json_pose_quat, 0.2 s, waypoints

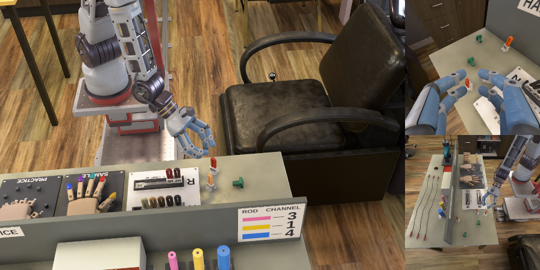R 671 333 105, 41 60 -69, 82 -57 -2, 21, tips 18 -19 147, 18 18 146, -18 19 146, -18 -19 146. Camera 1620 322 1077, -72 1 -69, 6 100 -5
{"arm": {"position": [0.671, 0.333, 0.105], "rotation": [0.190, -0.816, -0.421, -0.348], "gripper": 0.021, "thumb": [0.018, -0.019, 0.147], "index": [0.018, 0.018, 0.146], "middle": [-0.018, 0.019, 0.146], "ring": [-0.018, -0.019, 0.146]}}

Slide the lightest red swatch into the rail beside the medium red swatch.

{"arm": {"position": [0.667, 0.353, 0.100], "rotation": [0.186, -0.813, -0.421, -0.355], "thumb": [0.018, -0.018, 0.147], "index": [0.018, 0.019, 0.146]}}
